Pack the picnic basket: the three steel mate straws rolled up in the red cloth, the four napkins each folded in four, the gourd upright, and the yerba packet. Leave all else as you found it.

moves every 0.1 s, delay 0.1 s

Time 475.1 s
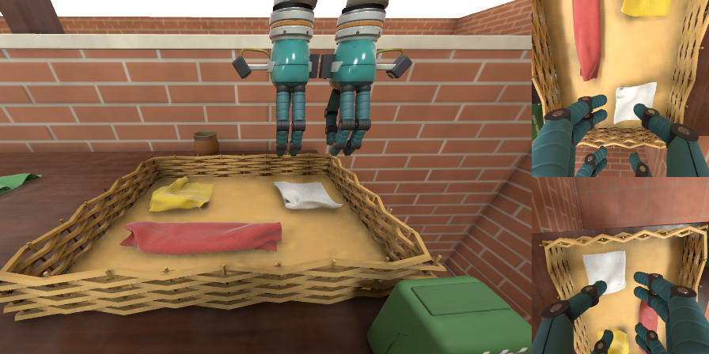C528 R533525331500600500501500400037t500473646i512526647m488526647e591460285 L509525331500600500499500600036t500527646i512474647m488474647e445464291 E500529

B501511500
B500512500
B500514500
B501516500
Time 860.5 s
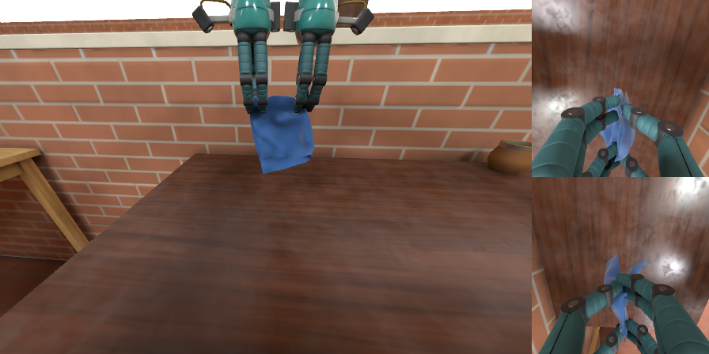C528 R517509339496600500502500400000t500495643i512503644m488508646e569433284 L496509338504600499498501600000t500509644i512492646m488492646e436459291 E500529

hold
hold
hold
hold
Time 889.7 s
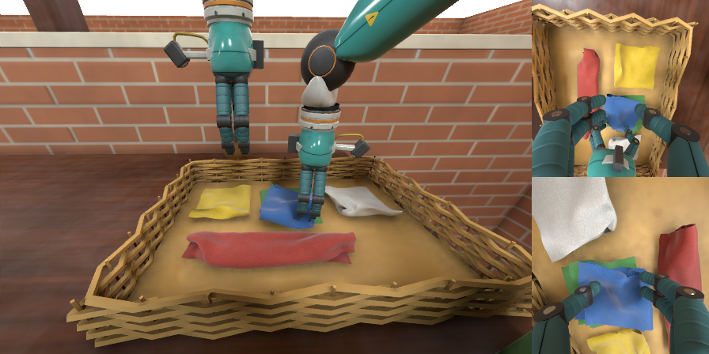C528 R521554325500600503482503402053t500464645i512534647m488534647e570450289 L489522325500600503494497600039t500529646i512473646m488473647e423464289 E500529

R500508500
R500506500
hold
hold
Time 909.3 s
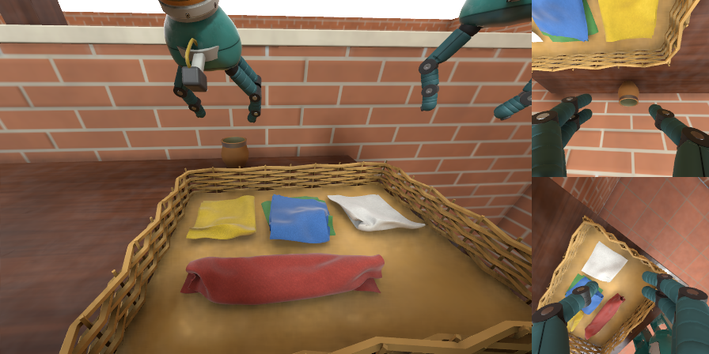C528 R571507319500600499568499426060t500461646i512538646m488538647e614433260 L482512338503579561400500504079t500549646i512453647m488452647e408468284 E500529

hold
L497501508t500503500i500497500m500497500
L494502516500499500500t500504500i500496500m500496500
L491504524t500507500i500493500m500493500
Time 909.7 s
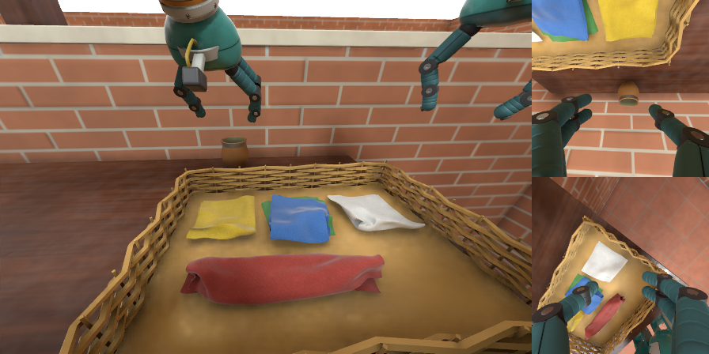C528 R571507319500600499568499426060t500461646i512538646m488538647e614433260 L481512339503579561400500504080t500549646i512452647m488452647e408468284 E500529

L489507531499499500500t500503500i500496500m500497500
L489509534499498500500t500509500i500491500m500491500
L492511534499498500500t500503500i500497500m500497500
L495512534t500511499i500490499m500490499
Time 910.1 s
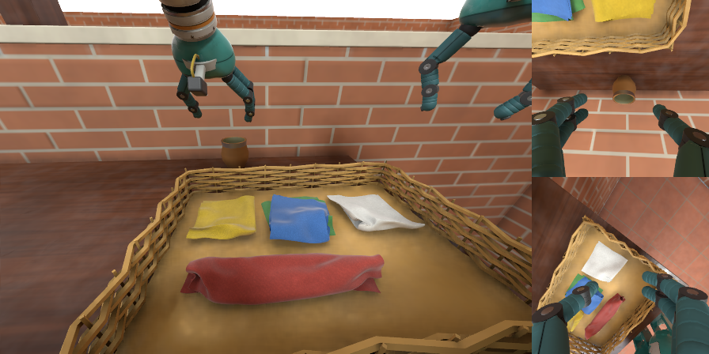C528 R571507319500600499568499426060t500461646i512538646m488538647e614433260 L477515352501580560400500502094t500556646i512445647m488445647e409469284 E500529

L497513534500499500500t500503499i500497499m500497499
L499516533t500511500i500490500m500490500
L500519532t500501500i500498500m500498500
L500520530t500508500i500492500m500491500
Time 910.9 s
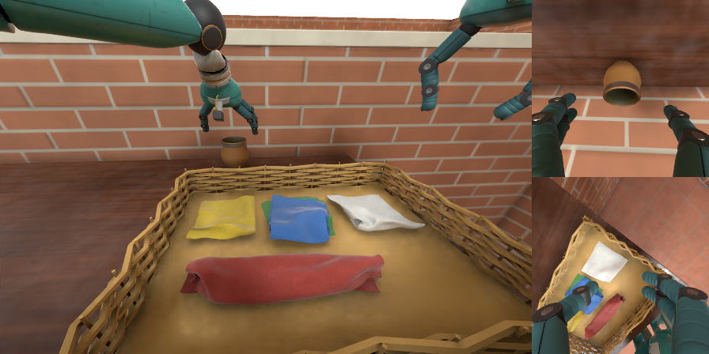C528 R571507319500600499568499426060t500461646i512538646m488538647e614433260 L475530379500580559400500500124t500571646i512430647m488430647e425478289 E500529

hold
hold
hold
R500500500
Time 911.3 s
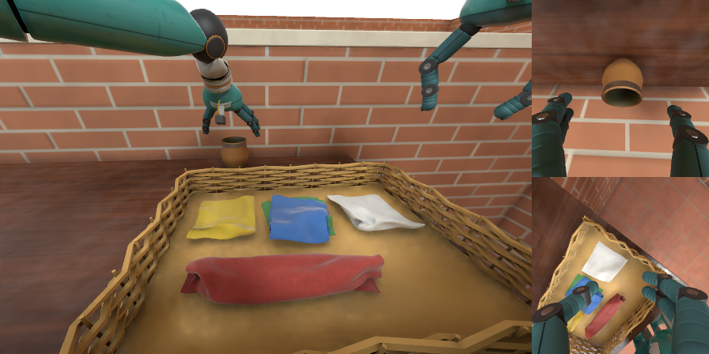C528 R571507319500600499568499426060t500461646i512538646m488538647e614433260 L475532381500580560400500500126t500575646i512426647m488426647e427479289 E500529

L500502501
L500506503
L500511504
L499515506
L500517508
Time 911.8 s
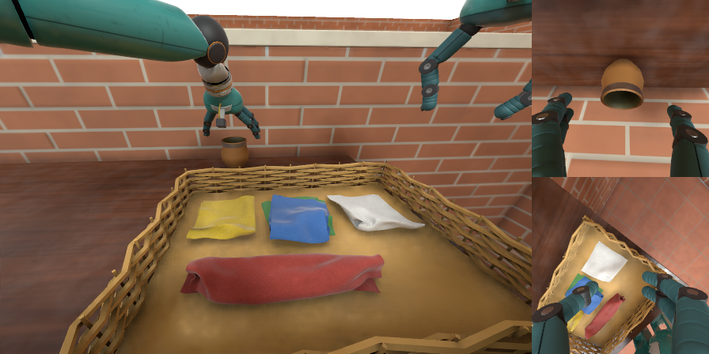C528 R571507319500600499568499426060t500461646i512538646m488538647e614433260 L475534382500580560400500500126t500575646i512426647m488426647e428480289 E500529

L500518508
L500517508t500497501i500502501m500502501
L500517509t500494502i500505502m500505502
L500518509t500498500i500501500m500501500
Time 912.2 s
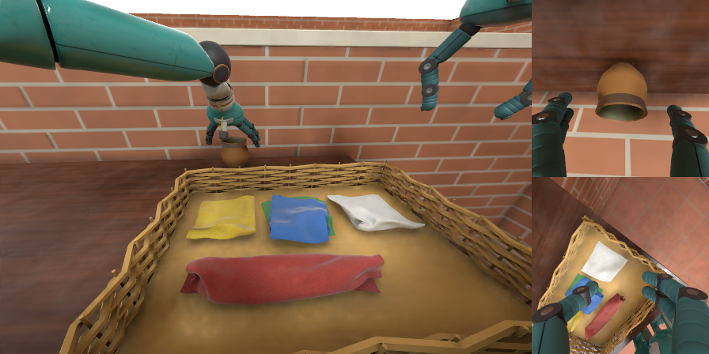C528 R571507319500600499568499426060t500461646i512538646m488538647e614433260 L474542385500580560400500500126t500575646i512426647m488426647e433484289 E500529

L500518509t500497501i500503501m500503501
L500515508t500501499i500501499m500501499
L501511506t500498499i500502499m500502499
L500507504i500502499m500502499
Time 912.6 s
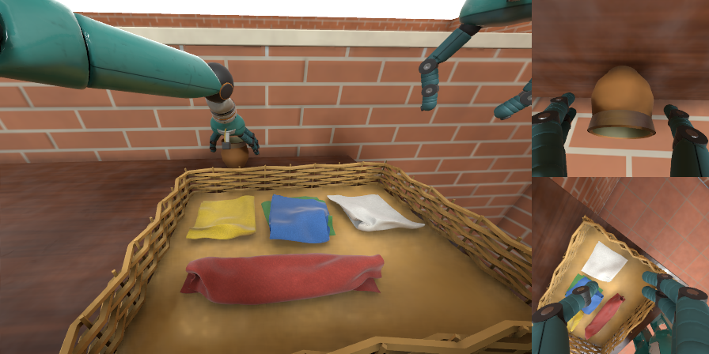C528 R571507319500600499568499426060t500461646i512538646m488538647e614433260 L474550389500580560400500500124t500571647i512430648m488430648e442487289 E500529

Lt500498500i500501500m500501500
Lt500493502i500506502m500506502
L500500500t500499500i500501500m500501500
Lt500495501i500504501m500504501
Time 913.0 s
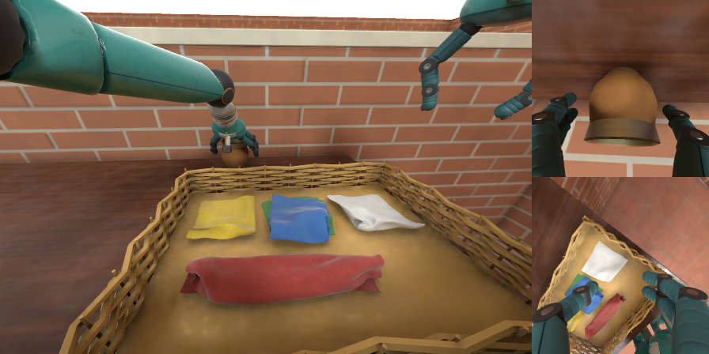C528 R571507319500600499568499426060t500461646i512538646m488538647e614433260 L474551390500580560400500500118t500567647i512433648m488433648e445488288 E500529

Lt500497498i500503498m500503498
Lt500497499i500499499m500499499
Lt500498500i500501500m500502500
Lt500501499i500502499m500502499
Lt500498499
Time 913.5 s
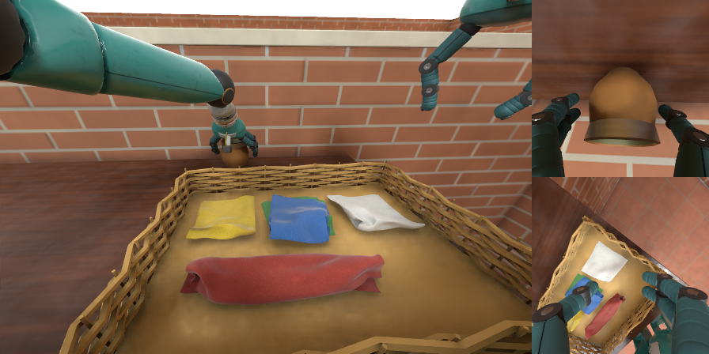C528 R571507319500600499568499426060t500461646i512538646m488538647e614433260 L474551390500580560400500500109t500562646i512436647m488436647e445488288 E500529

Lt500497499i500503499m500503499
Lt500499500i500501500m500502500
Lt500493501i500507501m500507501
Lt500501500i500502500m500502500
Lt500494501i500506501m500506501
Lt500500499i500502500m500502500
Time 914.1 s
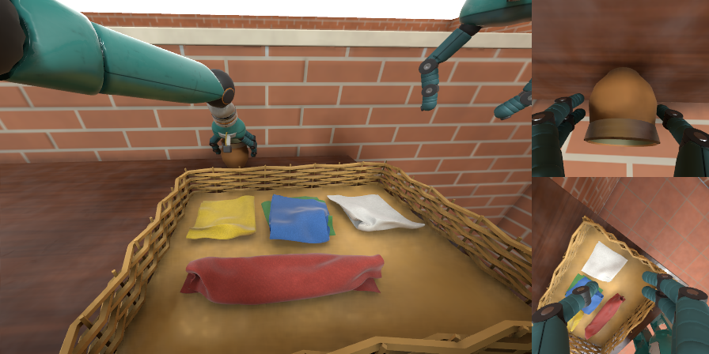C528 R571507319500600499568499426060t500461646i512538646m488538647e614433260 L474551390500580560400500500098t500558646i512443647m488443647e445488288 E500529

Lt500492500i500504500m500504500
Lt500493499i500503499m500503499
Lt500498500i500504500m500504500
Lt500505500i500504500m500505500
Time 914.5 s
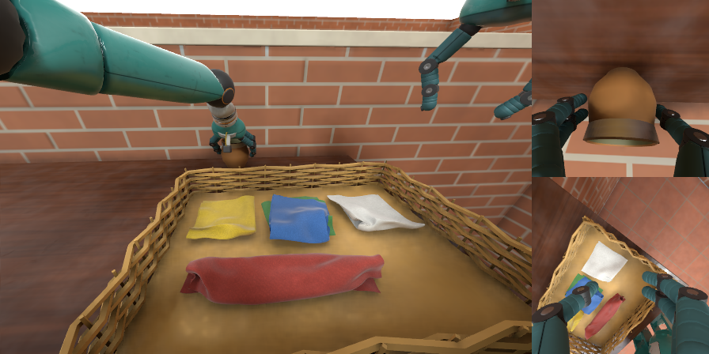C528 R571507319500600499568499426060t500461646i512538646m488538647e614433260 L474551390500580560400500500088t500552646i512447647m488447647e445488288 E500529

Lt500501500i500502500m500503500
Lt500492500i500507500m500507500
Lt500484500i500511500m500510500
Lt500485500i500511500m500511500
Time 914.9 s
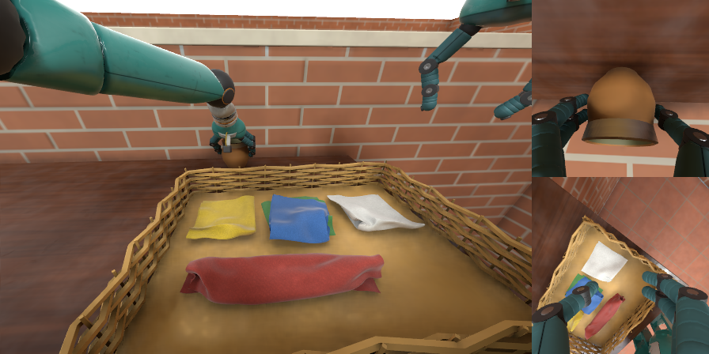C528 R571507319500600499568499426060t500461646i512538646m488538647e614433260 L474551390500580560400500500083t500551646i512451647m488452647e445488288 E500529

Lt500484499i500514499m500513499
Lt500484499m500514499
Lt500483499
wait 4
L500495500
L500488499
L500480498501500499500
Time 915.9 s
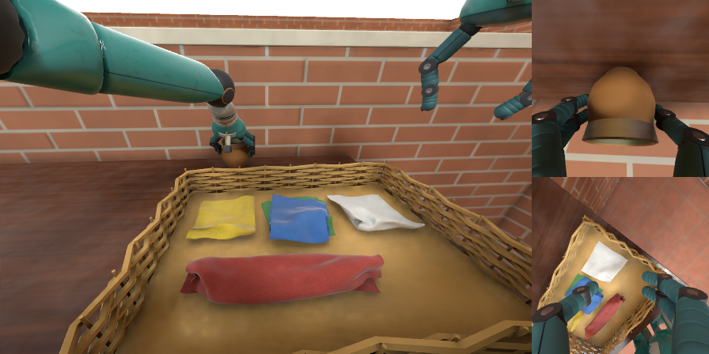C528 R571507319500600499568499426060t500461646i512538646m488538647e614433260 L474551390500580560400500500081t500550646i512452647m488453646e445488288 E500529

L500475496e481486503
L500473495e483484503
L500473495e486485502
L500477494e487488501
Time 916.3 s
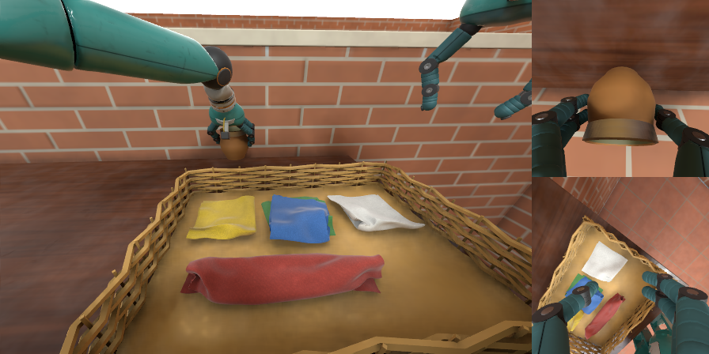C528 R571507319500600500568499426060t500461646i512538646m488538647e614433260 L475540389501579561400501500081t500550646i512452647m488453646e437482290 E500529

L500475493e486487501
L501476490500501500500
L503478487500502500500
L505481484500502500500
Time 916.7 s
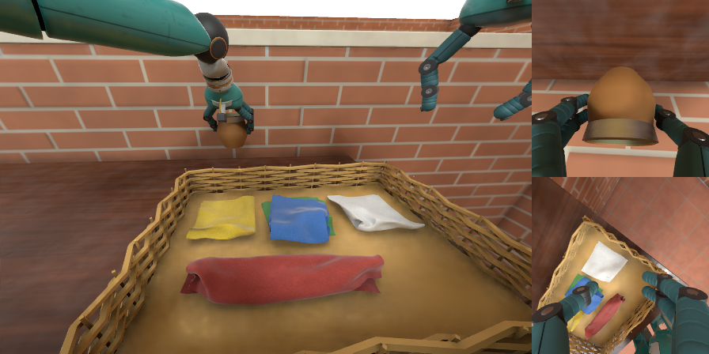C528 R571507319500600499568499426060t500461646i512538646m488538647e614433260 L475530385501580561400500501081t500550646i512452647m488453646e430477290 E500529

L507483482500502500500
L508485481500502500500
L509487481
L508490484499501500500
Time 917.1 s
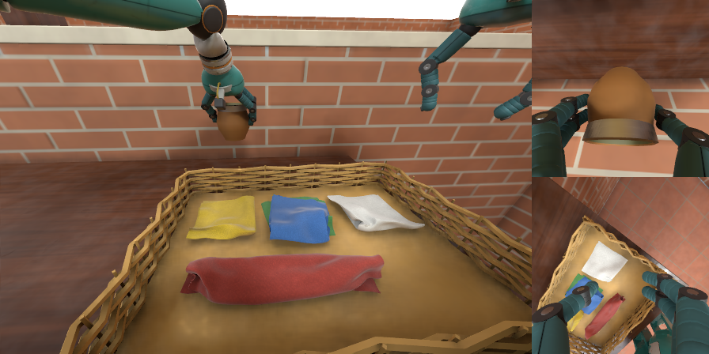C528 R571507319500600499568499426060t500461646i512538646m488538647e614433260 L478522378503579561400500504081t500550646i512452647m488453646e424474289 E500529

L505494489
L503497494500501500500
hold
hold
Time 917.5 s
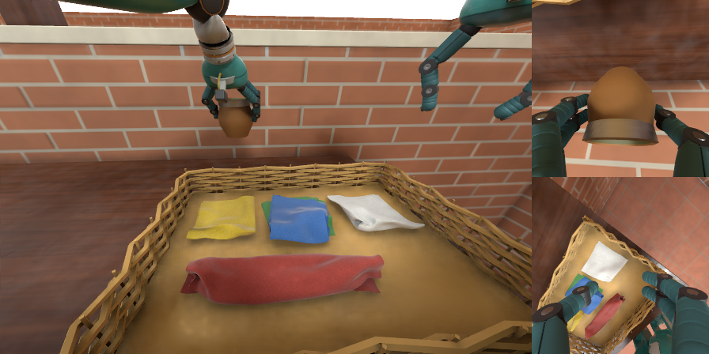C528 R571507319500600499568499426060t500461646i512538646m488538647e614433260 L480519373504580560400500505081t500550646i512452647m488453646e422472289 E500529

hold
R500498494500502500500t500499500i500501500m500501500 L505499495500501500500
R500495487500505500500t500498500i500503500m500503500 L511498489500502500500
R500492479500508500500t500498500 L517497483500503500500
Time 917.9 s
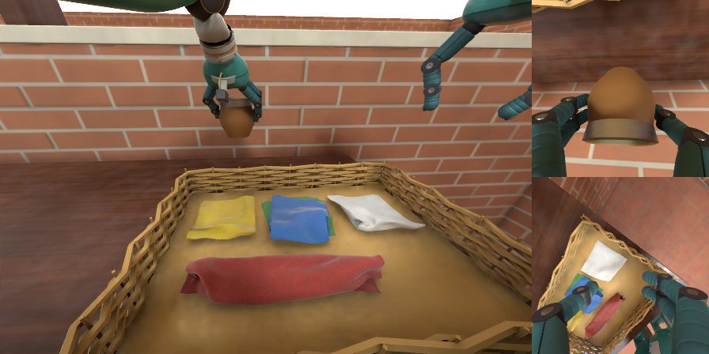C528 R571507318500600499566499425061t500460646i512538646m488538647e614433259 L482519371504580560400501506081t500550646i512452647m488453646e422472288 E500529

R500491474500510500500t500497500i500503500m500503500 L522496479499504501500
R499491473500511500500 L524497477499505501500
R499492474500512500500t500496500i500503500m500503500 L524498477500505500500
R499493476500512500500i500503500m500503500 L525498477500504500500
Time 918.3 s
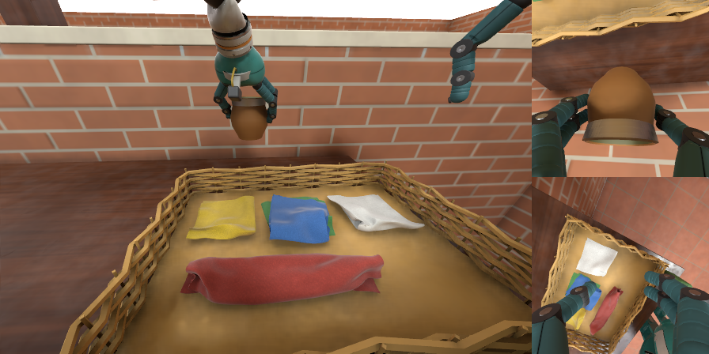C528 R571503307500600500553500415067t500458646i512541646m488541647e619431252 L491518362508580560401500513081t500550646i512452647m488453646e423472289 E500529

R499493478500511501500t500496500i500504500m500504500 L525498478499504500500e509496503
R499494479500511501500t500498500 L525498478499505500500
R498495480499511500500t500497500i500503500m500503500 L525499478500505500500
R498495482499510500500e504496490 L525499478500506500500
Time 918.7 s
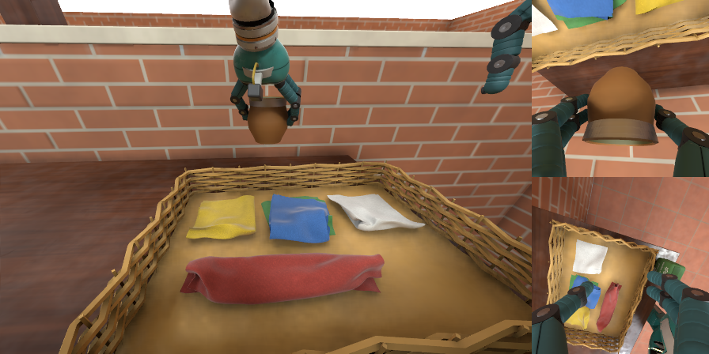C528 R570500297500600501538501407074t500454646i512545646m488545647e623430245 L503517352512580558402500520081t500550646i512452647m488453646e426470290 E500529

R498496484500508500500t500497500i500503500m500503500e503497490 L524500479500506500500
R496497484500507500500e503499492 L525500479500506500500
R495498485499507500500t500497500i500503500m500503500e502500494 L526502478500507500500
R495498486499507500500t500498500e502498494 L525502479500507500500
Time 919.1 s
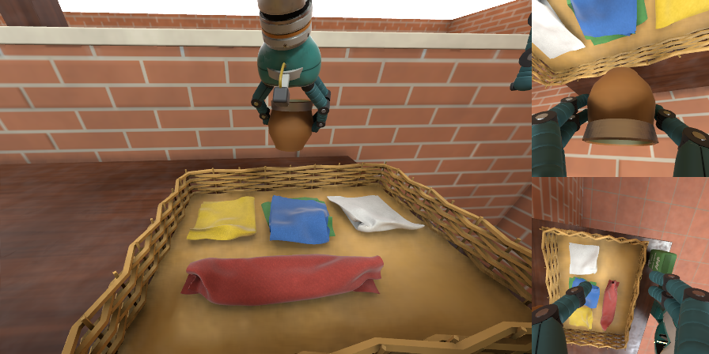C528 R569498290500600500526500403080t500451646i512548646m488548647e625430241 L514518343517580557404500529081t500550646i512452647m488453646e431471290 E500529

R494498486500508500500t500497500i500503500m500503500 L525502479500507500500
R493497487500508500500t500498500 L526501479500507500500
R493498488500507500500t500497500i500503500m500503500 L525503479500506500500
R492499490500507500500t500498500 L525504480500506500500
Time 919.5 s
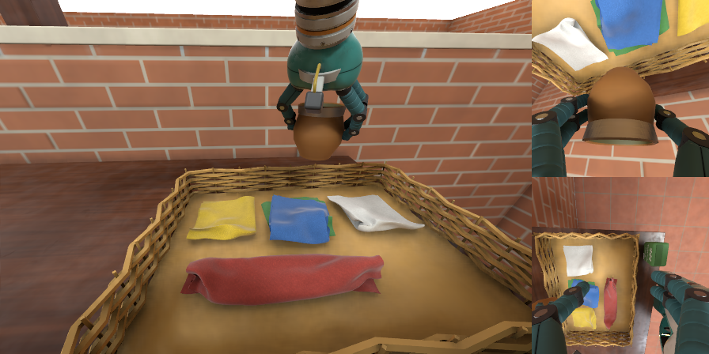C528 R566497284500600500514500401086t500448646i512550647m488550647e625429239 L526518333523580555408500539081t500550646i512452647m488453646e437472291 E500529

R492499492500507501500t500498500i500502500m500502500 L525504480500507500500
R493499494500506501500 L521503484500505500500
R495500496500504500500 L514502489500503500500
R497500498 L507501494500502500500
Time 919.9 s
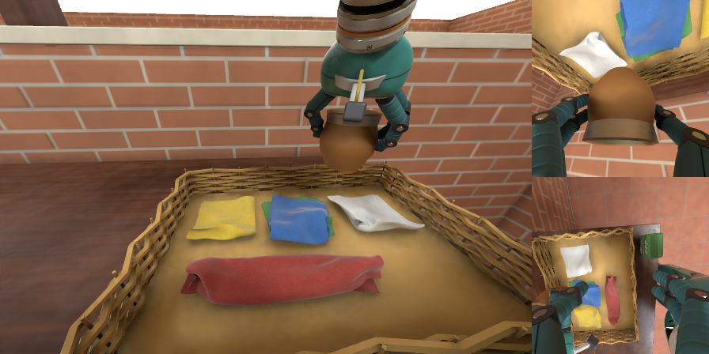C528 R563497280500600501504501400090t500446646i512552647m488552647e625428239 L536520325527580553411500546081t500550646i512452647m488453646e445473291 E500529

R499500499
hold
hold
B499499500
B494495500
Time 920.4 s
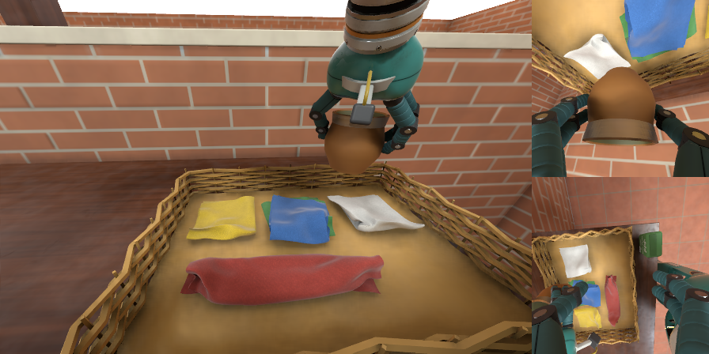C528 R563497280500600500504500400090t500446646i512552647m488552647e625428239 L537520325528580553412500547081t500550646i512452647m488453646e446473291 E500529

B484488500
B474480500
B467474500
B464472500
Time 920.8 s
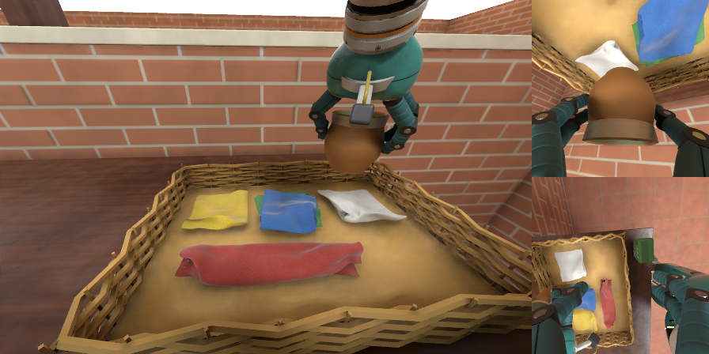C528 R563497280500600500504500400090t500446646i512552647m488552647e624428241 L537520325528580553412500547081t500550646i512452647m488453646e445473292 E500529

B467474500
B474479500
B484487500
hold
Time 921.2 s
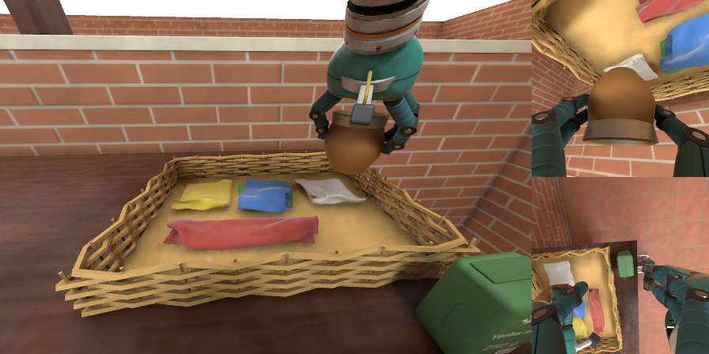C528 R563497280500600501504501400090t500446646i512552647m488552647e624428241 L537520325528580553412499547081t500550646i512452647m488453646e445473292 E500529

hold
hold
hold
hold
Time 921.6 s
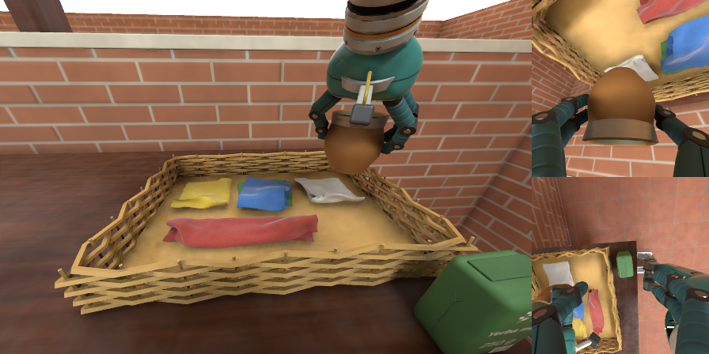C528 R563497280500600500504500400090t500446646i512552647m488552647e625428238 L537520325528580553412500547081t500550646i512452647m488453646e446473290 E500529

hold
hold
hold
L501504499
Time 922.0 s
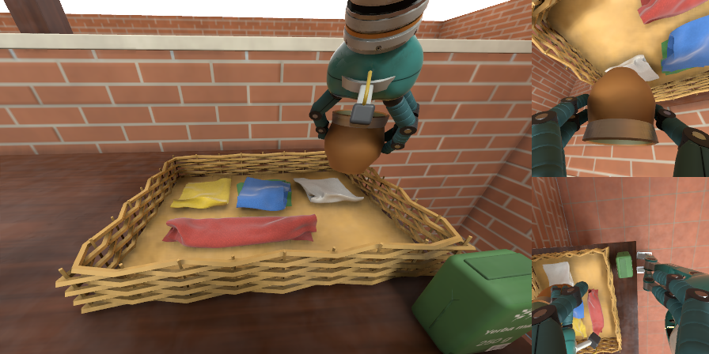C528 R563497280500600500504500400090t500446646i512552647m488552647e625428239 L537520325528580553412500547081t500550646i512452647m488453646e446473291 E500529

L502510497
L503517496
L504521497
L504523497
